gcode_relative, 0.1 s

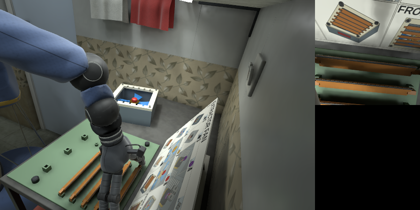R 332 -1007 32, 14 -27 -95, -86 -52 2, 152, tips 0 -107 167, 15 101 171, -15 106 169. Base. Camera 143 -1279 521, 60 62 -50, 76 -65 11

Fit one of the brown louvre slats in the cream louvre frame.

G91 G1 X0.0 Y0.0 Z3.0
